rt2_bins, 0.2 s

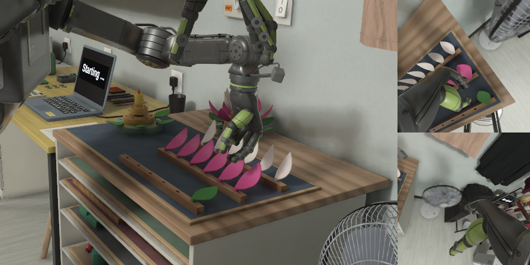R 422 -381 386, 0 -1 -100, 100 0 0, 96, tips 15 -12 123, 21 106 124, 4 106 125, -13 107 122, -28 104 102. L 499 -6 114, -56 -32 -77, -66 -40 64, 20, tips 15 -29 124, 23 -64 125, 7 -64 125, -10 -40 66, -21 -39 59. Base. Camera 334 -1085 493, 9 95 -29, 100 -8 4

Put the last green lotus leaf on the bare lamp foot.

0 128 128 128 128 128 128 0 128 128 128 128 128 128 128 128 128 128 128 128 128 128 128 123 114 124 127 129 123 202 128 128 128 128 128 128 128 128 128 128 128 128 128 128 128 128 128 128
